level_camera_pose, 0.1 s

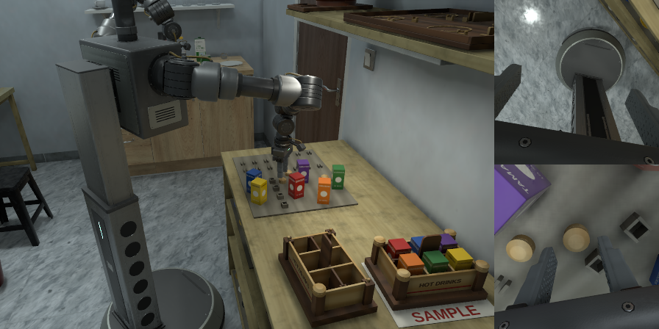R 128 714 1320, 0 100 0, -43 0 -90, 44. L -310 390 1563, 0 100 0, 69 0 -72, 110. Base. Camera 770, -1 46 89, 100 2 0
R532678580500600500457500410044 L423597641500600500569500428110 B500500500

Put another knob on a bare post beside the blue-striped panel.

R532681580
